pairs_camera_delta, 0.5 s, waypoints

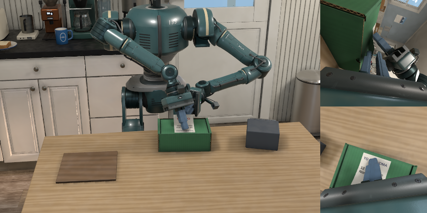R 92 75 1556, 28 96 -7, -86 21 -47, 0. L 101 27 1636, -41 49 -77, 0 -85 -53, 13. Base. Camera 1655, -1 -91 -41

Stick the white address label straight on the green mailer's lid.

R: position x=+0 y=+5 z=+2 rotation rx=+0.4 ry=-0.1 rz=+0.1 | L: position x=+6 y=-6 z=+10 rotation rx=+0.0 ry=+0.0 rz=+0.1 | base forward=+0 left=+0 turn_left=+0.0
